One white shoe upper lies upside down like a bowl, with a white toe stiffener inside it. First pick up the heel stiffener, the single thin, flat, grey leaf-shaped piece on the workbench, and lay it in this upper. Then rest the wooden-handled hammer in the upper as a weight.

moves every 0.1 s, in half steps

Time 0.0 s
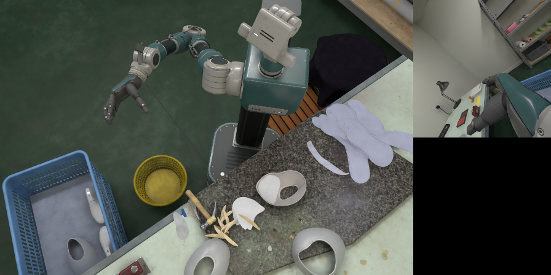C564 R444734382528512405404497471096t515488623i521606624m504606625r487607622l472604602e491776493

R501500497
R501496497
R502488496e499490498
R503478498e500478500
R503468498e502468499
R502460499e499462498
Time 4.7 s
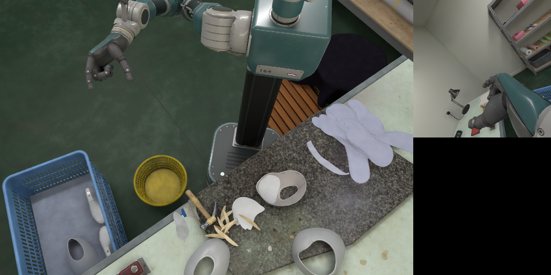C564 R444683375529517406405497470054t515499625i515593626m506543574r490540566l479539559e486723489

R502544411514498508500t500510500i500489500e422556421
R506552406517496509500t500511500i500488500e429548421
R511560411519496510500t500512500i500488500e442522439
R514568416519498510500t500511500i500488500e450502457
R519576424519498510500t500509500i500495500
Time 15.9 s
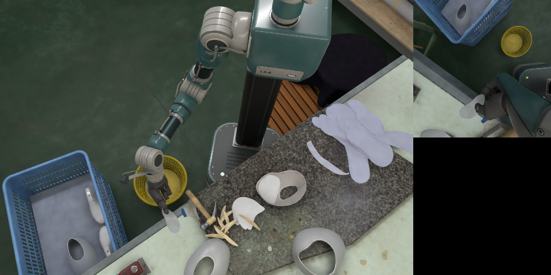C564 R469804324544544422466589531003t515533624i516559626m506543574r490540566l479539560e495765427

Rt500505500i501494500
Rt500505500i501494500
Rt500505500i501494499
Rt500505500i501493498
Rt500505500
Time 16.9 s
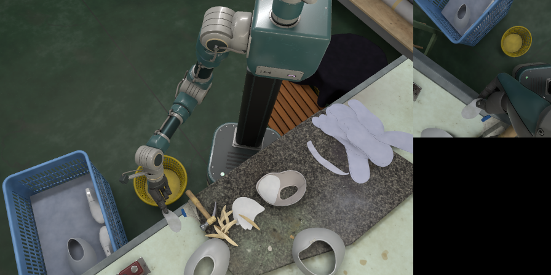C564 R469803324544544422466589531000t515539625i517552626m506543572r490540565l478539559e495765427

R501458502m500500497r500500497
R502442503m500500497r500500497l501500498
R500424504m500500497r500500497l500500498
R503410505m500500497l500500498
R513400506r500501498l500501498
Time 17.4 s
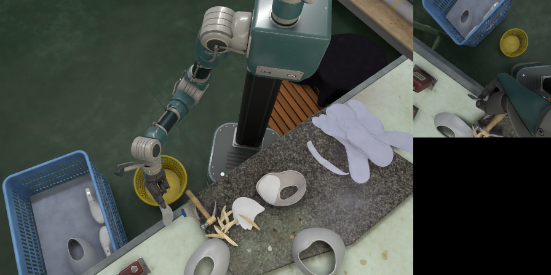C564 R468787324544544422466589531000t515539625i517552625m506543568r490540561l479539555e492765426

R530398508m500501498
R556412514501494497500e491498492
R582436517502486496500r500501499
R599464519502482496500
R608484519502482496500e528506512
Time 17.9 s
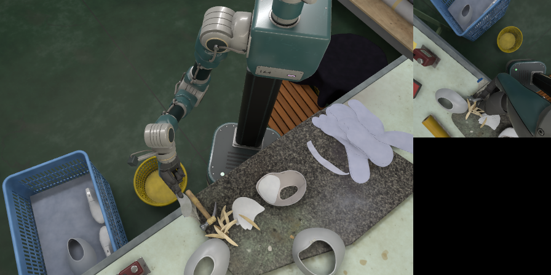C564 R487768329551544426465589530000t515539625i517552625m506544566r490542559l479540554e492765425

R612496518502484496500e511500526
R612500518501484495500e506500527
R610502519501484495500e521504520
R610502519501484495500e515502514
R612502518502484496500e503500512
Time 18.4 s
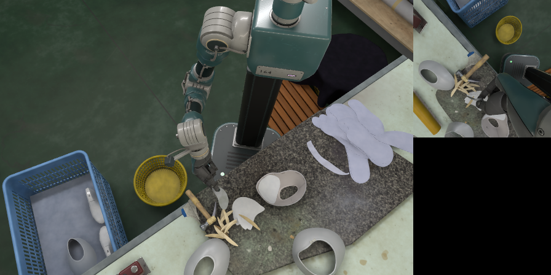C564 R515768334562544435465590527000t515539625i517552625m506544566r490542559l479540554e497765430

R610502519502484496500e510502506
R610502519501484497500e509502499
R610502519502484496500e503502494
R610502519502484496500e508504486
R609502518502484496500e504504479
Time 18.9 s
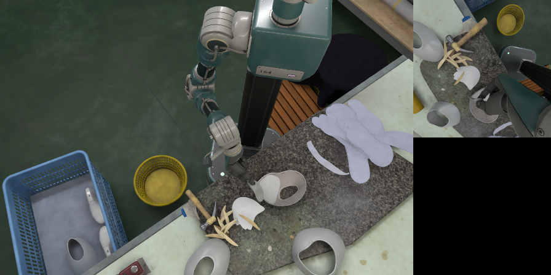C564 R544768339571543444464590523000t515539625i517552625m506544566r490542559l479540554e499766429

R609502518502486496500e514504476
R603502519502486496500e530506480
R592500516502488496500e540508486
R577500513501488497500e537506488
R559502510501490497500e529504490
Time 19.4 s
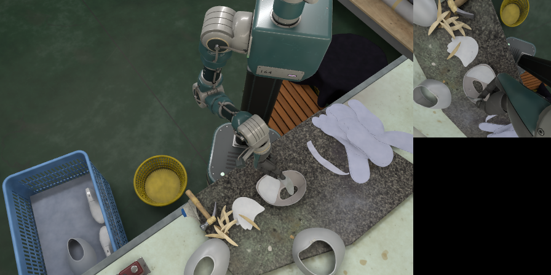C564 R566769343577542452464591521000t515539625i517552625m506544566r490542559l479540554e507767424

R544502509e521502492
R526500506
R511500503500498500500
R503500501
hold
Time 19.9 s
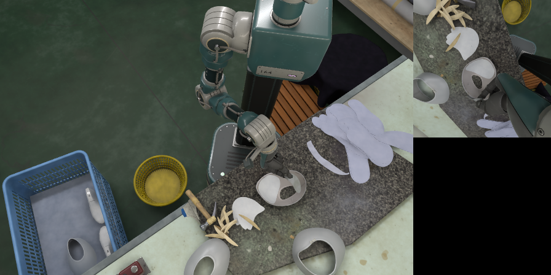C564 R572769344579541455464591520000t515539625i517552625m506544566r490542559l479540554e509768423

hold
R502512499
R501526495499500498500
R502540492498500497500
R502548492499500498500
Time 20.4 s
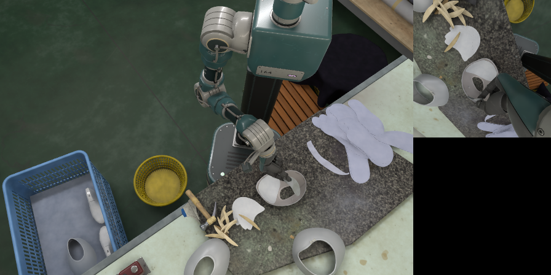C564 R572775343580540455466592520000t515539625i517552625m506544566r490542559l479540554e508767425

R496552498504502507500
R489552504510500517500
R486548508513500523500e494500485
R486544508513500523500
R489534509510500517500
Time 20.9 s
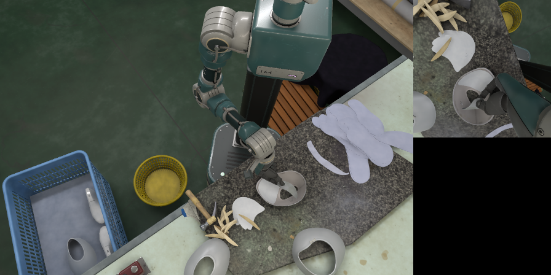C564 R568788344573555459452584527000t515539625i517552625m506544566r490542559l479540554e507767424

R492524507507500512500
hold
R501504502
hold
hold
hold
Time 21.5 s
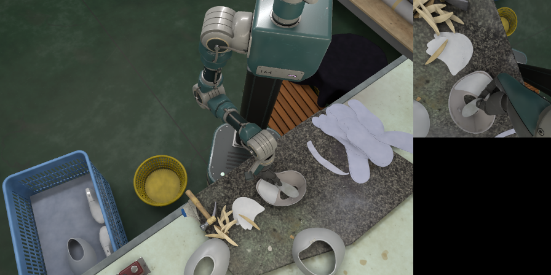C564 R567790345571558460449581529000t515539625i517552625m506544566r490542559l479540554e507767424

Rt501508498i501494499m500500501
Rt501501499i500501500m500499503r500500502l500500502
Rt501493499i499509500m500499507r500497504l500500503
Rt500491499i498512500m500500507r500499506l500499503
Rt500491500l500500503
Rt500495500r500501503l500500502
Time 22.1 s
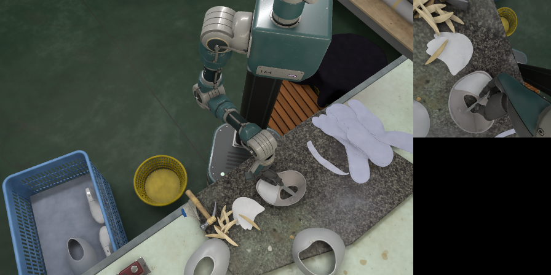C564 R567790345571558460450581529008t515530624i515563626m506544574r490540565l478540558e507767424

hold
hold
R498498504l500499501
R487494510
R472488516l501499501
R462482522
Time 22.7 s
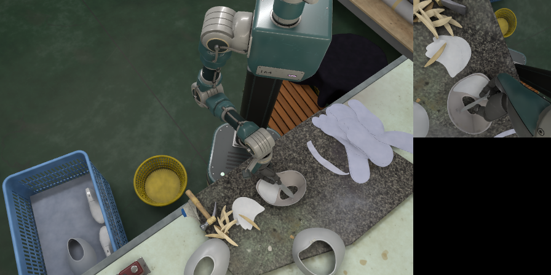C564 R564789346571558460449581529010t515529624i515564626m506544575r490540566l478539560e505767425

R456474523498498504500
R451470524495496507500e454490517
R448468518488492511500e446488510
R449466511482486517500e442486508
R450466506478482522500e444484503
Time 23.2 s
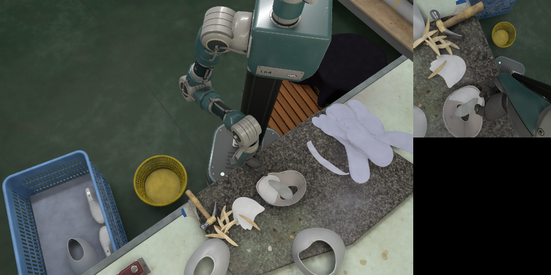C564 R551781351568561459442579520010t515529624i515564626m506544575r490540566l479539560e493765429

R452466500477482525500e442480499
R450472497477482525500e438478501
R449476492478482522500e435474503
R447482489478482522500e434470506
R444488484476482523500e434466510
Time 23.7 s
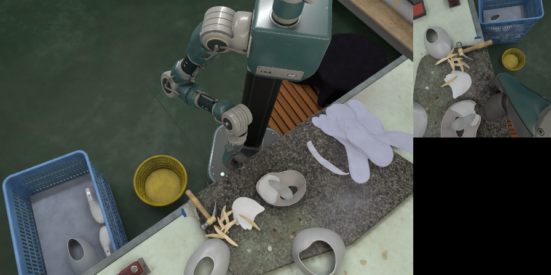C564 R539775350563565458427568497010t515529624i515564626m506544575r490540566l479539560e478759430

R445494481476482523500e434460513
R444496479476484523500e433456516
R444496479476484523500
R442498480477482525500
R442498480477482525500
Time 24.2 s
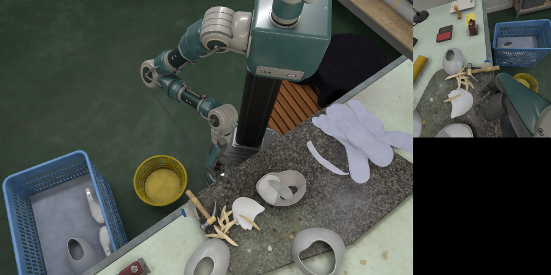C564 R522774344556568453417546469010t515529624i515564626m506544575r490540566l479539560e461748433

R443498477476482523500
R444496479476482523500
R444496479476482523500e449436516
R444498479478484522500e454438513
R447498480480486521500e461444513
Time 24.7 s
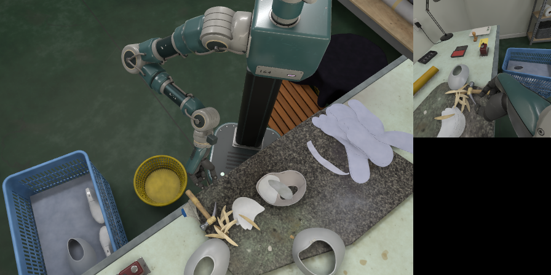C564 R506773338550569447417521449010t515529624i515564626m506544575r490540566l479539560e448733437

R454498485480486518500
R462496487482488517500
R471498489487490514500
R476498491490492510500
R484500493492494507500
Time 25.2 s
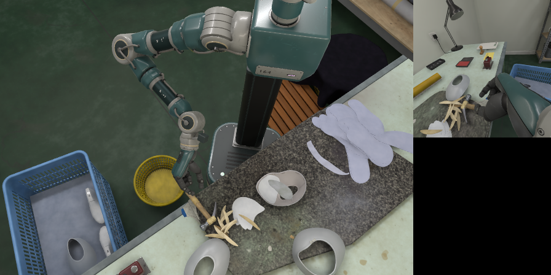C564 R497773334546568443421502439010t515529624i515564626m506544575r490540566l479539560e443724439

hold
hold
hold
R507510492504502502500t500495500i500506500
R511524480508502507500t500492500i500509500
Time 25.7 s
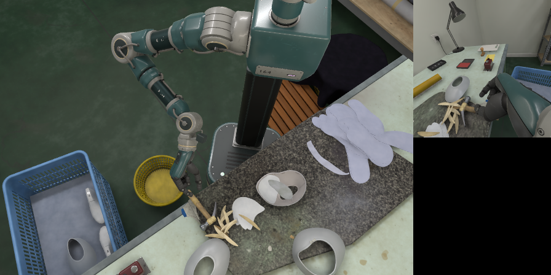C564 R496774333545568442422500438011t515528624i515565626m506544575r490540566l479539560e444725439

R518540467513502511500
R521550460517500513500t500496500
R524558458517500513500
R524562458517500513500e537554444
R521558469513500511500
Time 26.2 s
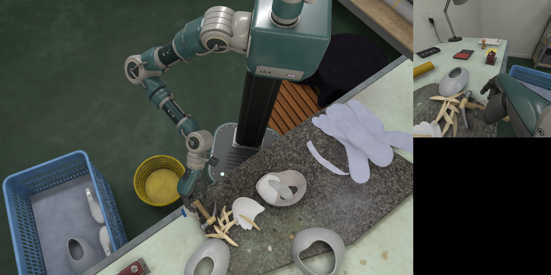C564 R501788323537579452421500438022t515521624i515573626m506544575r490540566l479539560e453740428

R516550479
R509538492
R505524497
R502510499
hold
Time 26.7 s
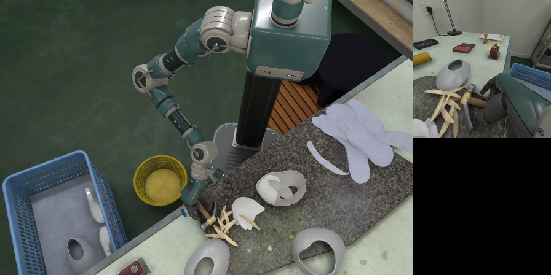C564 R503797320536582455421500438022t515521624i515573626m506544575r490540566l479539560e457745425

hold
hold
Rt500505500i500494500
hold
Ri500494499
Rt500504500i500494499
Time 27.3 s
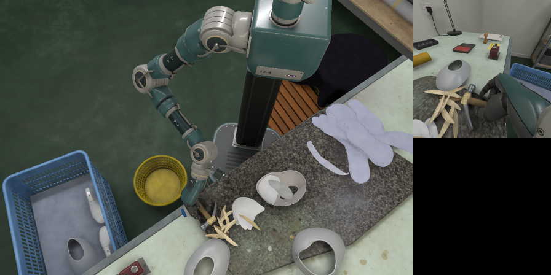C564 R503797320536582455421500438014t515526624i515566625m506544574r490540566l479539560e457745424

Ri500495500
Rt500499500
Ri500496500
Ri501495500
Ri501495500
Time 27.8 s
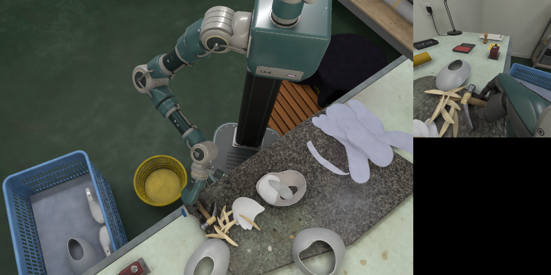C564 R503797320536582455421500438011t515526624i516559626m506544574r490540566l479539560e457745425

Ri501495500
Ri500495500
Ri500495500
Ri500495500
Rt500508499i501493497m500500499r500500499l500500499
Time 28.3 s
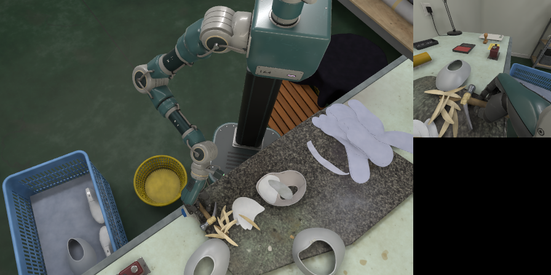C564 R502796320536582454421500438009t515525624i516554626m506544574r490540566l479539560e457745425

Rt501519495i503483492m500500497r500500497l500500498
Rt503530489i505475485l501500497
Rt503531488i506473483m500500497r500500497
Rt503532488i506471484m500500497r500500497l501500497
R501494502t503530488m500500497
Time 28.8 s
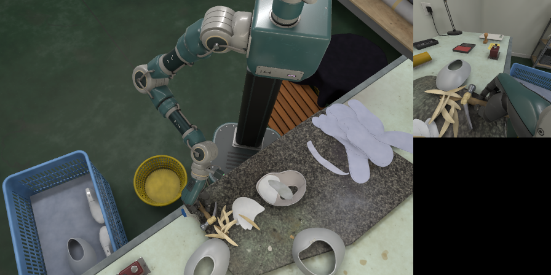C564 R503797320536582455421500438004t515529624i517553625m506544570r491540562l480539556e457745424

R501486502m500500497r499500497l500500498
R503468501i506470483m500500497r499500497l500500498
R507448500e483484491
R516430504499498498500t505529489m500500497r500501497l500501498e481482490
R534420511498492497500e482482492
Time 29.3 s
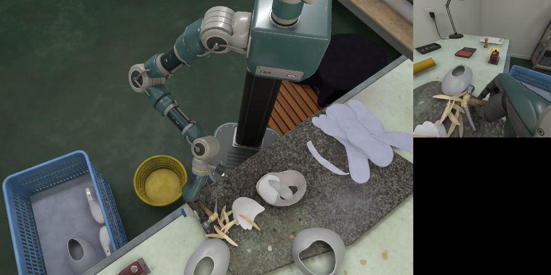C564 R504787320536582455422500438004t513530624i517552625m506544566r490540558l479539553e455743423

R554426517494482494500m500500497e485484497
R573446522491472492500t506530488m500501498r500501499l500501499e488486503
R585468527489466488500e493492508
R594480531489466485500e501500509
R599488531490464487500r500502499l500501499e506506503
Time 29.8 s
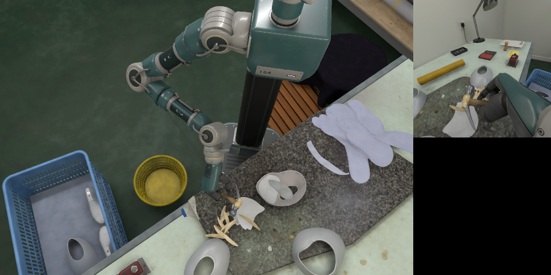C564 R525774327555574460440501420004t513529624i517552625m506545563r490542556l478541551e453741424

R600494530493464492500e513512495
R599502528496464500500e519518480
R597510527501466509500e524524465
R596516526505466516500t508530488i506471484e530528452
R596518526508466518500e539528447
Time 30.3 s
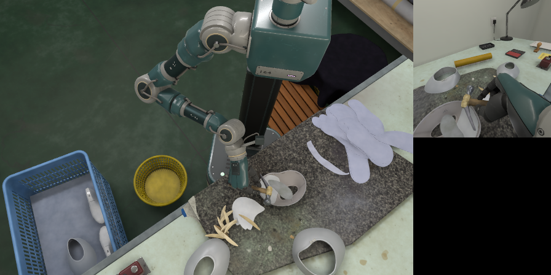C564 R548776334560576476465499406004t513529624i517552625m506545563r490543556l478542551e460747417

R591520526507468517500e542526448
R583520524505472516500e539524452
R567516519504476514500
R549514513503482510500t502524490i505477487r499500500
R531508510503490505500
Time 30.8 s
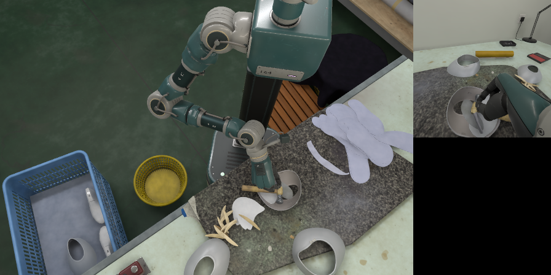C564 R567781340553585494489500401000t516536622i518545623m506545563r490543556l478542551e470753406

Rt499501502i499506502m500498511r500497510l501497509
Rt500502502i499506502
Rt500504502
R501500502t500498500i499509501
R498504501t500492500i498514501r500500501
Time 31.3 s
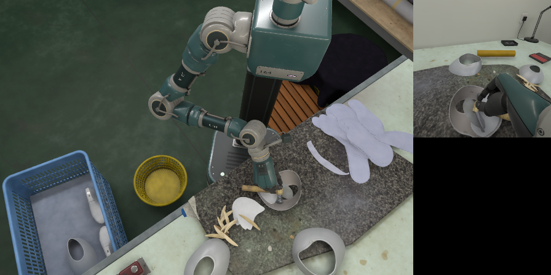C564 R568781341553585495490500401000t515537625i516555625m506543574r490540566l479539559e471754405

R494508501500498500500t500486500i499518500
R488512503t500488500i499513500
R486514504499496498500
R486516504
R485516502500496500500
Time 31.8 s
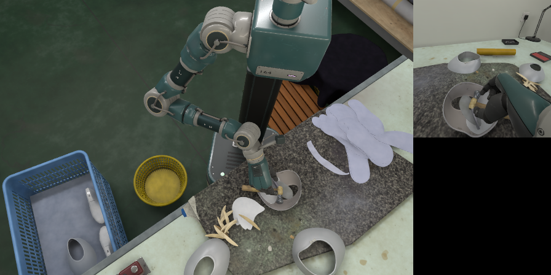C564 R565784341554584496492500400018t515523624i515570626m506543574r490540566l479539559e467752407

R485516502
R488518503499498498500
R490520503499498498500
R492520502
R497522502500498500500
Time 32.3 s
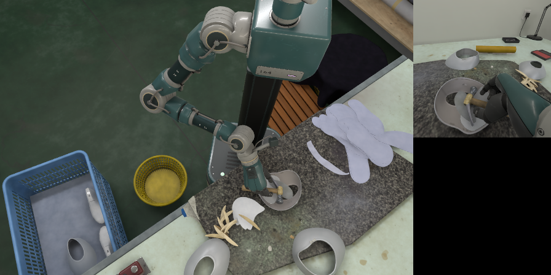C564 R561789341554584497494500400019t515523624i515570626m506543574r490540566l479539559e464750409

R499522503
R501520502
R501518502
R503514501
R503510501
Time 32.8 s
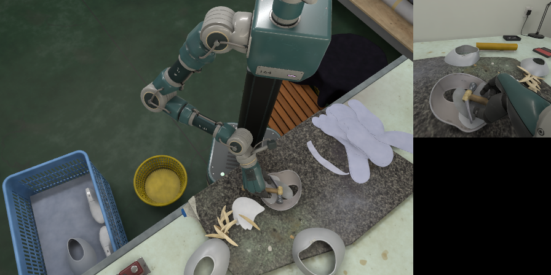C564 R561794341554584497495500400019t515523624i515570626m506543574r490540566l479539559e464751411

hold
hold
hold
Rt500505500i500495500
Rt500506500i500494500
Rt500506500i500494500
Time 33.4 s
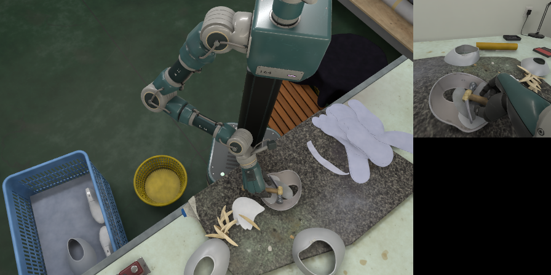C564 R561795341554584497495500400012t515528624i515566626m506543574r490540566l479539559e465751411

Rt500505500i500494500
Rt500504500i501493500
Rt500504500i500498499
Rt500505500
Rt500502499i501495499
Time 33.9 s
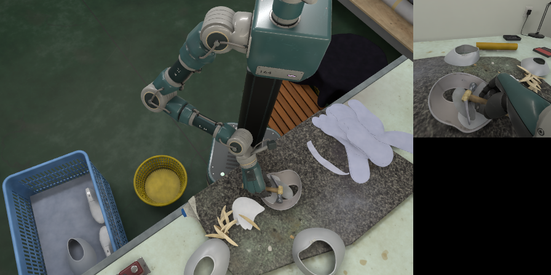C564 R561795341554584497495500400004t515533625i515562625m506543574r490540566l479539559e465751411

Rt501512496i503484496m500500498r500500498l500501498
Rt501516494i503480493m500500497r500500497l501500497
Rt501517494m500500497r500500497l501500497
Rt502519493i503482493m500500497r500500497l501500497
R503498501m500500497r500500497
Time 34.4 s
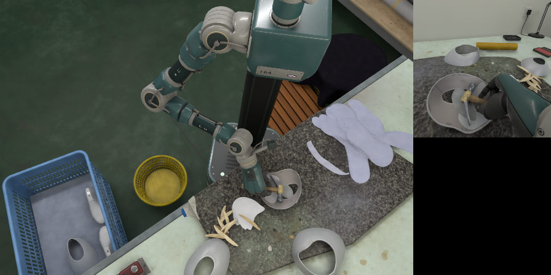C564 R561795341554584497495500400002t515534624i517558625m507544570r490540562l479539556e465751411

R503490501t502520493i503481493m500500497r500500497l500500498
R504482502i502480492m500500497r500500497l500500498
R508472502m500500497l500501498e496494489
R515468503t504521492i504478491m500500497r500501497l500501498
R527476503499504503500t502518492i503482491m500500497
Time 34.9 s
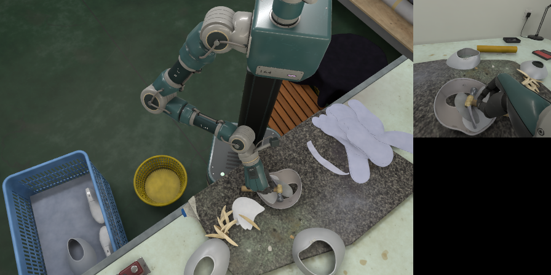C564 R563789342554584497494500400000t515541622i518550623m507544565r490541558l479540552e465750409

R535486505499506503500t503520491i504480490m500501498l500501499
R533492504501506502500t500496502i498504502m500500510r500500509l500499508
Rt500499502i498502502
R505500501i499501502l500499506
Rt500503501i500498501
